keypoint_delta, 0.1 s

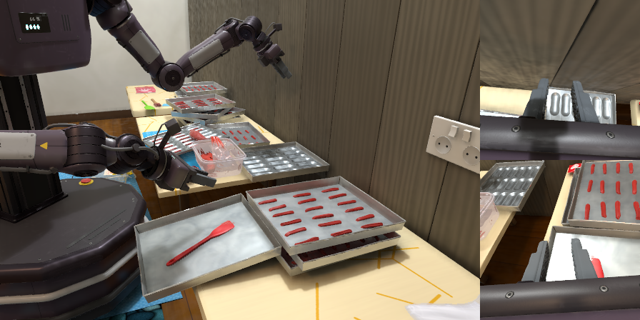R -78 343 712, 69 50 53, 57 8 -82, 28. L 169 189 1272, 64 76 12, 33 -13 -93, 28. Camera 481, 0 38 92, 100 0 0

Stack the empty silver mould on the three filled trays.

R523473542502502498498506496 L500500500500500500500500500
